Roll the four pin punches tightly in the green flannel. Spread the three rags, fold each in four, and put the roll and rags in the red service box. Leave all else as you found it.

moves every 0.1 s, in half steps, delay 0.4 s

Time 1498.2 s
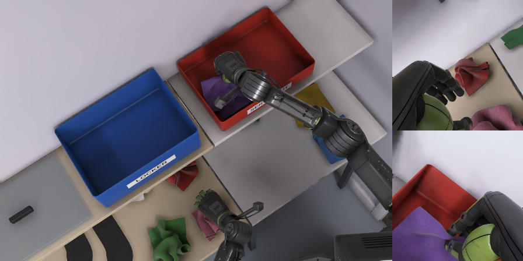C567 R484874448484595526449469580000t517534624i522550626m502546625r488547622l473549609e569868390 L472946367484596522558527424033t515477624i521429625m504429625r488429622l472427609e465924268

R502506505
R503502502
hold
hold
hold
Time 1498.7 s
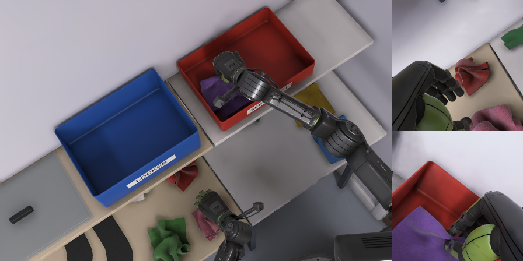C567 R483876450484595526449469580000t517534624i522550626m502546625r488547622l473549609e569868390 L472946367484596522558527424033t515477624i521429625m504429625r488429622l472427609e465924268

hold
R503498499t501524490i497485493m502495497r499503500l499502500
Rt499510496i498500498m501507499r499510501l498511501
Rt498494500i500515500m500520502r499521501l499517501
Rt498489501i499519500m500518500r500516500l500517500
Rt498485502i499519500m501516500r501509499
Rt499492501i499509500r501507499l501507499
Rl501505499
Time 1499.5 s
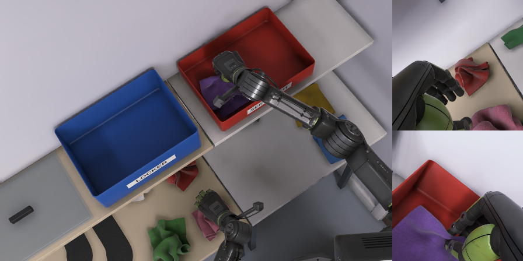C567 R483877450484595526449469580000t517534624i522550626m503547625r487548622l472550609e568868389 L472946367484596522558527424033t515477624i521429625m504429625r488429622l472427609e465924268

Rr500504500
Rl500502500
hold
R503498499
R502498501
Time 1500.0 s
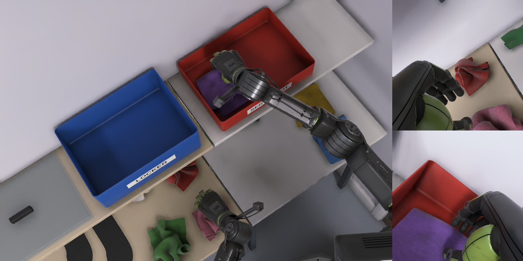C567 R483877450484595526449469580032t515523625i521571625m504570625r488568622l472570609e568868389 L472946367484596522558527424033t515477624i521429625m504429625r488429622l472427609e465924268

R501498503
hold
R502498501
R501498503499500502500
hold
R502496501
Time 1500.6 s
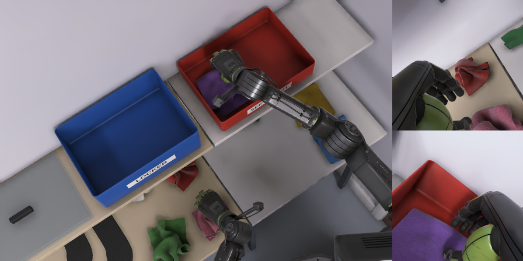C567 R482877451484595526449469580032t515523624i521571625m504570625r488570622l473573609e568868389 L472946367484596522558527424033t515477624i521429625m504429625r488429622l472427609e465924268

R502498501
hold
R504498500
hold
hold
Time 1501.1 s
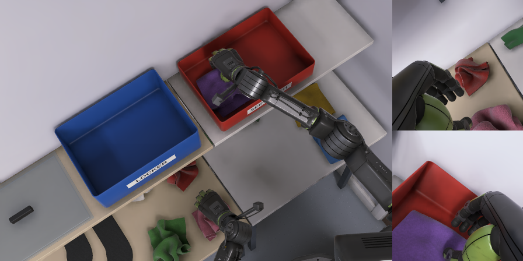C567 R482877452483595526449469581032t515523624i521571625m504570625r488570622l473573609e567867388 L472946367484596522558527424033t515477624i521429625m504429625r488429622l472427609e465924268

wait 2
R501494503502498501500
R499488506503498502500
R499480506503500502500e492474493
R499472506503500502500e493462492
R503468504e496462491
R506468501502500501500e499472490
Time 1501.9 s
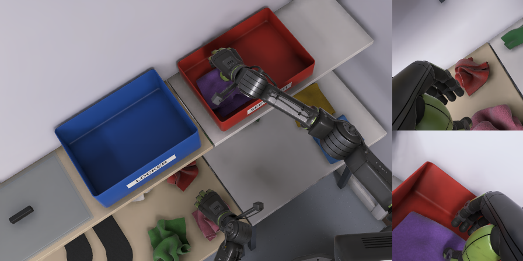C567 R481876452483595526449469580032t515523624i521571625m504570625r488570622l473573609e566866388 L472946367484596522558527424033t515477624i521429625m504429625r488429622l472427609e465924268

R511466497e497470496
R513468493e503472499
R516468493
R516470488498500499500
R517470486
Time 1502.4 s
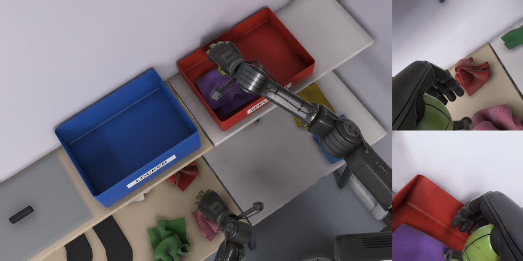C567 R480870454482594529449466579032t515523624i521571625m504570625r488570622l473573609e566858387 L472946367484596522558527424033t515477624i521429625m504429625r488429622l472427609e465924268

R515470485498500499500
R516470488498500499500
R514470487498500499500
R513476489498500499500
R512482491498500499500
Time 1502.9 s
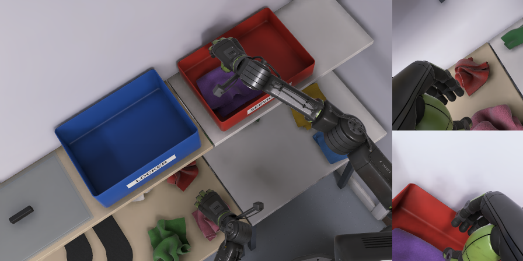C567 R483862452482594528449467579032t515523624i521571625m504570625r488570622l473573609e568853387 L472946367484596522558527424033t515477624i521429625m504429625r488429622l472427609e465924268

R509490496
R506496497
hold
hold
hold
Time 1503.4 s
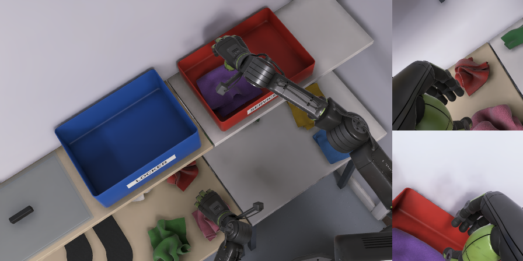C567 R486855450483595526449469580032t515523624i521571625m504570625r488570622l473573609e569850387 L472946367484596522558527424033t515477624i521429625m504429625r488429622l472427609e465924268

hold
hold
R505498498
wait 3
R513496489497500498500
R522494478495500497500
R531492465491500495500
R538490457488500493500
R542488454486500492500
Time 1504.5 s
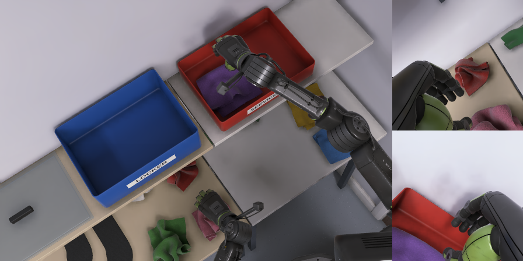C567 R486855450483595526449469580032t515523624i521571625m504570625r488570622l473573609e569850387 L472946367484596522558527424033t515477624i521429625m504429625r488429622l472427609e465924268

R540490454486500492500
R532492463490500494500
R524494474491500495500
R513496485
hold
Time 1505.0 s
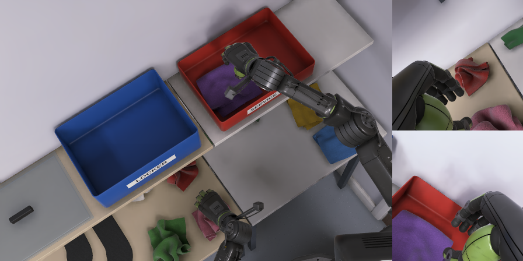C567 R494853440489598518447479582032t515523624i521571625m504570625r488570622l473573609e575851391 L472946367484596522558527424033t515477624i521429625m504429625r488429622l472427609e465924268

hold
hold
hold
hold
R503496499
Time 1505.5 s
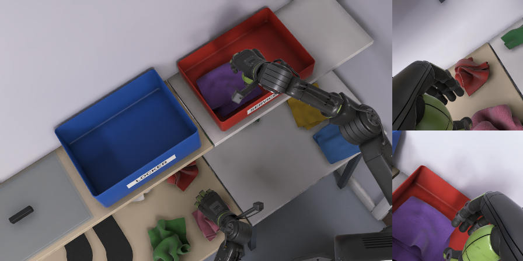C567 R499852434492599512447486584032t515523624i521571625m504570625r488570622l473573609e578851393 L472946367484596522558527424033t515477624i521429625m504429625r488429622l472427609e465924268

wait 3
R499504506500498500500t500488500i500511500m500512500r500512500l500512500
R494512515t500485500i500515500m500515500r500514500
R488520525502496501500m500513500r500513500l501510500
R484526532502494501500r500507500
R486530533502494501500r500503500l500502500
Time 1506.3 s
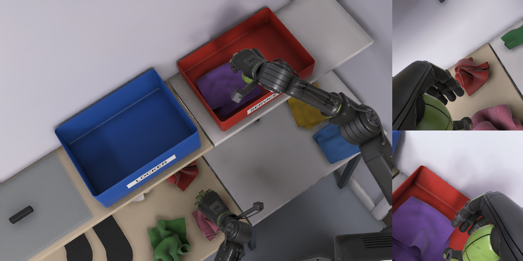C567 R499852434492599512447486584032t515523624i521571625m504570625r488570622l473573609e577850392 L472946367484596522558527424033t515477624i521429625m504429625r488429622l472427609e465924268

R487530532502494501500l499503500
R487532527502494501500
R491534520502496501500
R495540513502498501500
R500544509502498501500e508522511
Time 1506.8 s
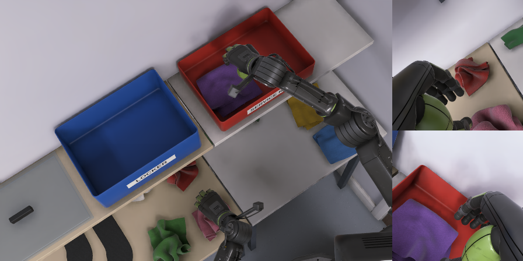C567 R495857441492599512444486582061t515509624i521585625m504585625r488586622l473585609e575852391 L472946367484596522558527424033t515477624i521429625m504429625r488429622l472427609e465924268

R502536505500498500500e508520507
R502526501500498500500e503518504
R502512497
R504502497
hold
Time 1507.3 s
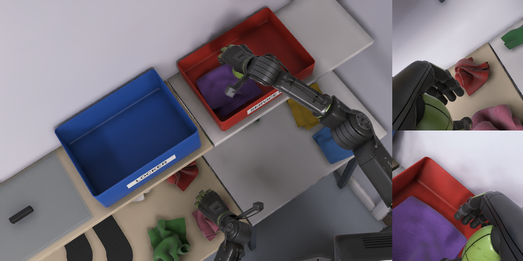C567 R491869447491599513440484579062t515508624i521585625m504585625r488586622l472588609e574857392 L472946367484596522558527424033t515477624i521429625m504429625r488429622l472427609e465924268

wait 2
R503500499
R503504499
R504506497
R505506498
R504506500
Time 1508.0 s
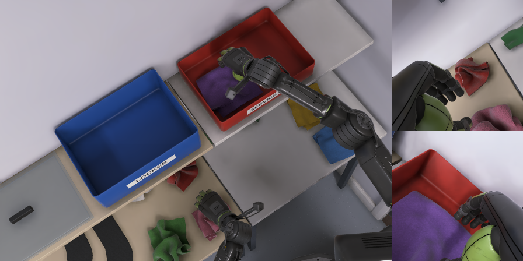C567 R491873447491599513440485578062t515508624i521585625m504585625r488586622l472588609e575860393 L472946367484596522558527424033t515477624i521429625m504429625r488429622l472427609e465924268

R503506499
R504506497
R504506497
R504508497499500502500
R503508499
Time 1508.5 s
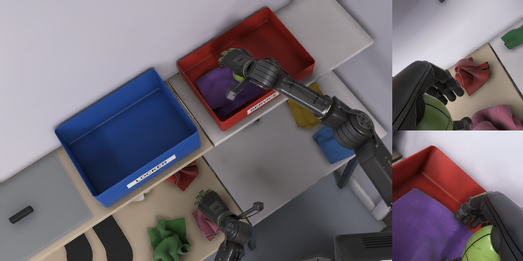C567 R491875448491599512440485578062t515508624i521585625m504585625r488586622l472588609e575861393 L472946367484596522558527424033t515477624i521429625m504429625r488429622l472427609e465924268

R503506499
R504504497
R504504497
hold
R503498499
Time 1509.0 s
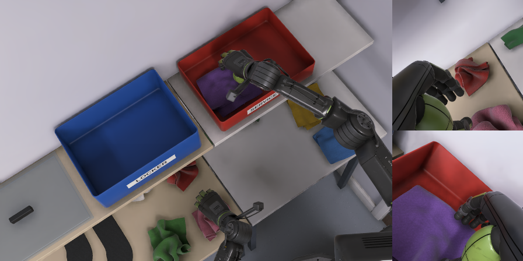C567 R491878448490599512440485578062t515508624i521585625m504585625r488586622l472588609e576863394 L472946367484596522558527424033t515477624i521429625m504429625r488429622l472427609e465924268

hold
hold
Rt501499500
hold
hold
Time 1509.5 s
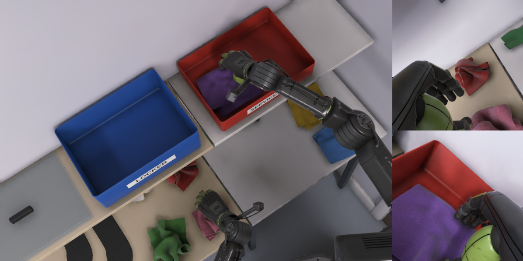C567 R492878448490599512440485578062t515509624i521585625m504585625r488586622l472588609e576863394 L472946367484596522558527424033t515477624i521429625m504429625r488429622l472427609e465924268

R505498498
R508498498
R513498498
R514498499
R515500497
R515500497
R515498497t499499500
R515498497502502501500
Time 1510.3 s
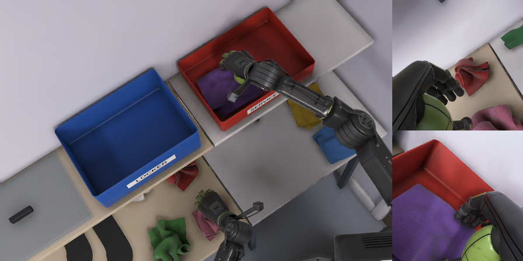C567 R492878448490599512440485578062t516508624i521585625m504585625r488586622l472588609e577864395 L472946367484596522558527424033t515477624i521429625m504429625r488429622l472427609e465924268

R513498493
R513500493
R514500492
R512498491t499499500
R511498492
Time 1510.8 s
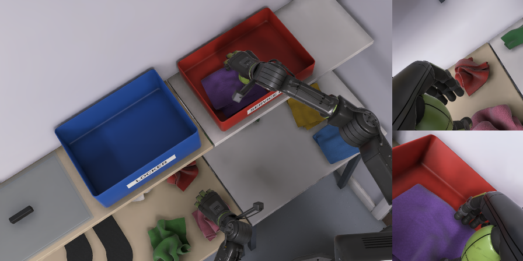C567 R496878447490599513440484579062t516508624i521585625m504585625r488586622l472588609e581866397 L472946367484596522558527424033t515477624i521429625m504429625r488429622l472427609e465924268

hold
hold
R504500497
hold
hold
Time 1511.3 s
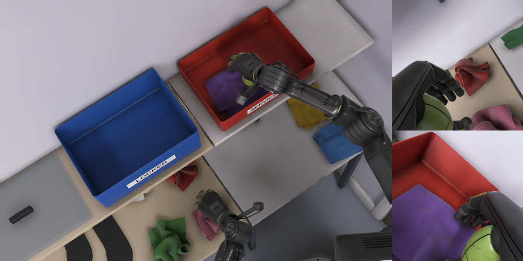C567 R498878445490599513440484579062t515508624i521585625m504585625r488586622l472588609e584867398 L472946367484596522558527424033t515477624i521429625m504429625r488429622l472427609e465924268

R500498496
R497498494
R492498493501498498500
R491498492
R490498490500500500500t501499500
R490498490
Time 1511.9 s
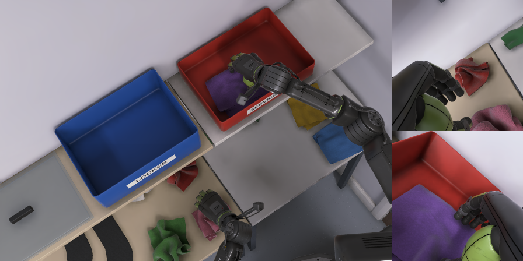C567 R498878445490599513440484579062t514508624i521585625m504585625r488586622l472588609e584867398 L472946367484596522558527424033t515477624i521429625m504429625r488429622l472427609e465924268

R492498493
R496498495t501500500
hold
Rt502501500
hold
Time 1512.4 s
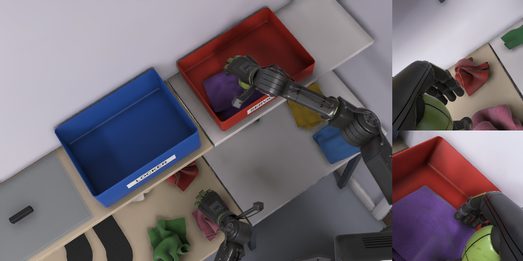C567 R495878443491599512440485578063t514507624i521585625m504585625r488586622l472588609e581867397 L472946367484596522558527424033t515477624i521429625m504429625r488429622l472427609e465924268

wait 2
R503486499t500505500i500495500m500495500r500495500l500496500
R503472499
R505454496499502502500t499505500m500495500r500495500l500496500
R508442491499504502500t499505500i500496500m500496500r500496500l500496500
R510438487500506500500t500505500m500499500r500494500l500493500
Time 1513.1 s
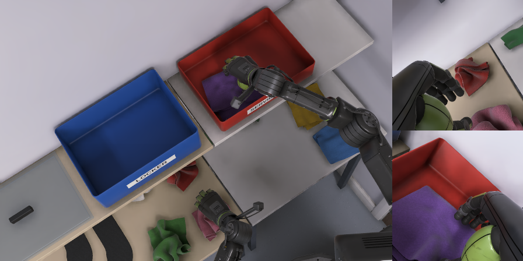C567 R495878443491599513440485578062t516508624i521585625m504585625r488586622l472588609e580866396 L472946367484596522558527424033t515477624i521429625m504429625r488429622l472427609e465924268

R512440484500506500500t501517498i500491499m500495499r500498500l500497500
R516442479502506501500t500504500i500497500m500498500
R517446478502506501500t500497500i500501500m500499500
R514456483500506500500
R511468485500504500500m500501500
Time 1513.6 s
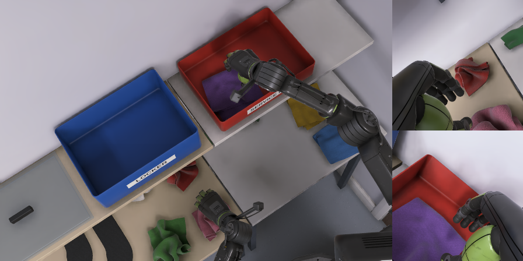C567 R496865441491599512443485580047t515516624i521578625m504579625r488578622l472579610e578859395 L472946367484596522558527424033t515477624i521429625m504429625r488429622l472427609e465924268

R508482493
R505492498
hold
hold
R509498480505502503500
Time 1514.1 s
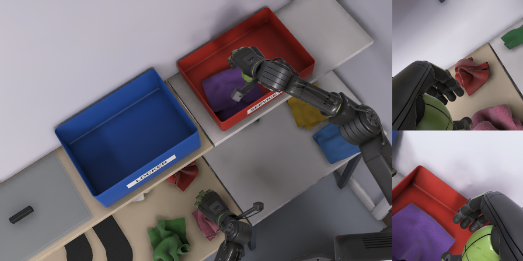C567 R498853437491599513446484583046t515516624i521578625m504577625r488578622l472580610e578852393 L472946367484596522558527424033t515477624i521429625m504429625r488429622l472427609e465924268

R515498456512502507500e534520521
R524498436518500512500e546532528
R531498421523500515500
R533504417527502517500
R532508419527502517500
R530512425527500517500
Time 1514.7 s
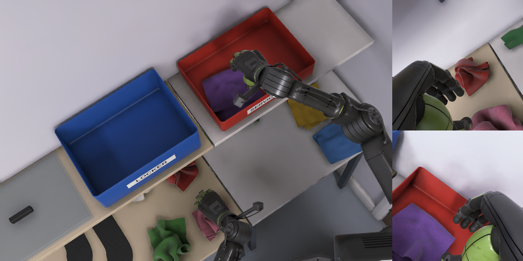C567 R499853434490598516447481583047t515516624i521578625m504578625r488578622l472580610e581854395 L472946367484596522558527424033t515477624i521429625m504429625r488429622l472427609e465924268

R531516432527500517500
R530526441523500515500
R528536449519500511500e518526505
R525548459510500506500e516526504
R521560471503500502500e514534503 Le498504503
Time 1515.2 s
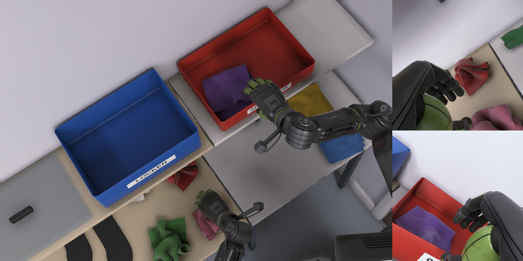C567 R506854414475589539453453575047t515516624i521578625m504578625r488578622l472580610e592864401 L472946367484596522558527424033t515477624i521429625m504429625r488429622l472427609e465924268

R516574479498500499500e512542500
R516580488495500497500
R515586490492500493500
R515584490492500493500
R512564491493500496500
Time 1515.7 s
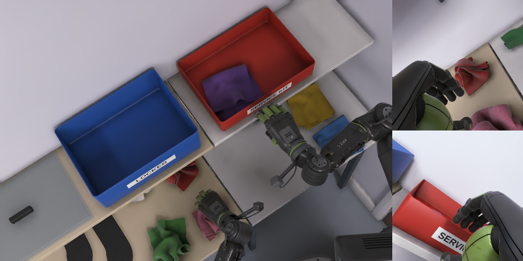C567 R514866400466577554459436565047t515516624i521578625m504578625r488578622l472580610e597872402 L472946367484596522558527424033t515477624i521429625m504429625r488429622l472427609e465925268

R509546491495500497500e511524497
R505522496e506506501
R503506499
R503498499
hold
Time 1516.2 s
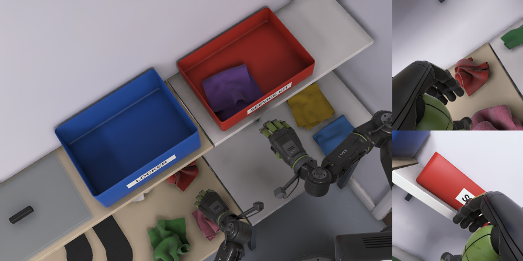C567 R517888397469581549457442569047t515516624i521578625m504578625r488578622l472580610e601885402 L472946367484596522558527424033t515477624i521429625m504429625r488429622l472427609e465924268

hold
Re492536489
Re485570478
Re480580470
Re478578465
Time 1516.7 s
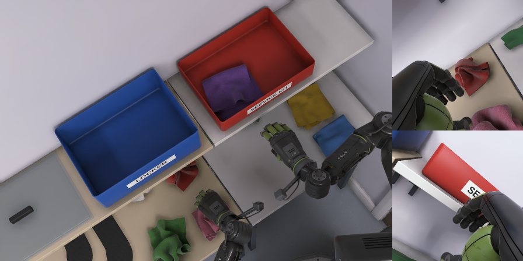C567 R518891397469582548456443569047t515516624i521578625m504578625r488578622l472580610e602886402 L472946367484596522558527424033t515477624i521429625m504429625r488429622l472427609e465924268

Re475576459
Re472574452
R503500499e470572447
Re468566443
R501500498e466560438
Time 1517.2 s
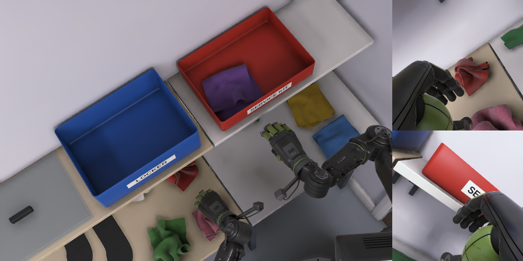C567 R518891397469582548456443570047t515516624i521578625m504578625r488578622l472580610e598902396 L472946367484596522558527424033t515477624i521429625m504429625r488429622l472427609e465924268

Re473542450
hold
hold
R504498500
R504498500500500500500
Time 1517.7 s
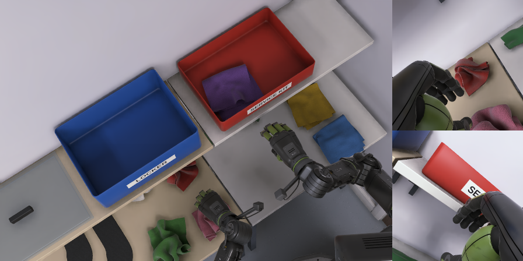C567 R518891397469582548456443570047t515516624i521578625m504578625r488578622l472580610e590921381 L472946367484596522558527424033t515477624i521429625m504429625r488429622l472427609e465924268

R504500500t500503500i500497500m500498500r500497500l500498500
R511510504498500499500t500507500
R521524512495500497500t500502500m500498500
R534540521493500496500t500509499i500496500m500498500
R545554530491500495500t500498500i501500500m500499500
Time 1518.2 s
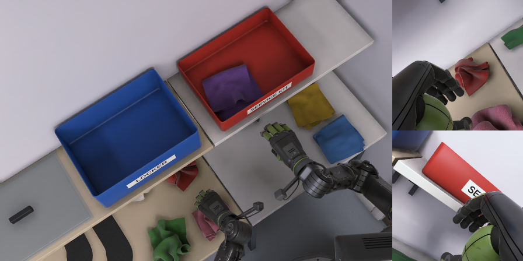C567 R518891397469582548456443569047t515516624i521578625m504578625r488578622l472580610e588923378 L472946367484596522558527424033t515477624i521429625m504429625r488429622l472427609e465924268

R550560533490500494500
R550562533488500493500i500502500
R549562532489500491500
R546560533491500492500
R546560533490500494500
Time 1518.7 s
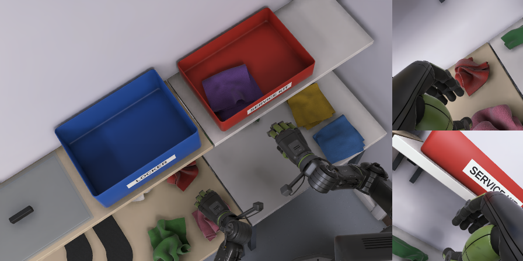C567 R523898400472585545455447572037t515522624i521573625m504575625r488576622l472578610e599928377 L472946367484596522558527424033t515477624i521429625m504429625r488429622l472427609e465924268

R549560532490500494500
R549560532490500494500e571498487
R546560533490500494500
R538548526491500495500
R529536518494500494500
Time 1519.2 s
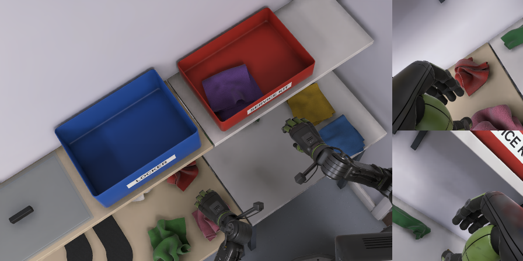C567 R537918411478591534451459577041t515518624i521575625m504575625r488576622l472578610e618933373 L472946367484596522558527424033t515477624i521429625m504429625r488429622l472427609e465924268

R516518509
hold
hold
hold
hold
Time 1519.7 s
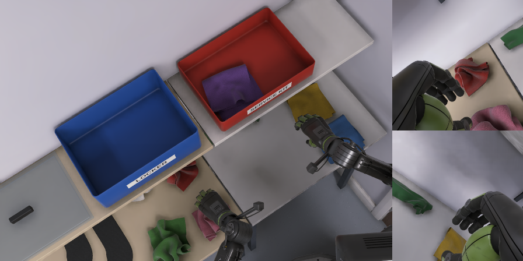C567 R548932418482595527449468580041t515518624i521575625m504575625r488576622l472578610e634932370 L472946367484596522558527424033t515477624i521429625m504429625r488429622l472427609e465924268

R499498497
R497498496
hold
hold
hold
Re491508495
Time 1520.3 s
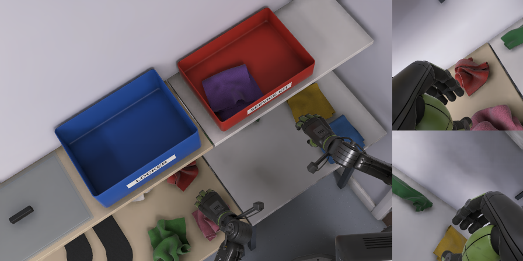C567 R549934418484595526449469580041t515518624i521575625m504575625r488576622l472578610e634932369 L472946367484596522558527424033t515477624i521429625m504429625r488429622l472427609e465924268

Re476522477
Re463532463
Re456534459
R501498498500500500500e453532457
Re455526461
hold
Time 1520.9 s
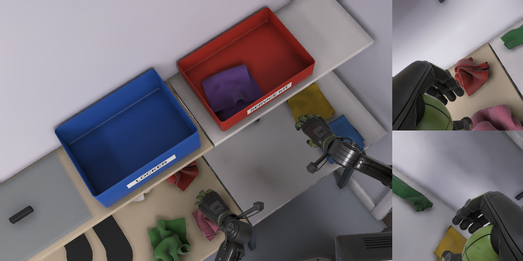C567 R549934418484595526449469580041t515518624i521575625m504575625r488576622l472578610e632935367 L472946367484596522558527424033t515477624i521429625m504429625r488429622l472427609e465924268

R503500499
hold
hold
hold
R509506505498500499500t500501500r500499500l500499500
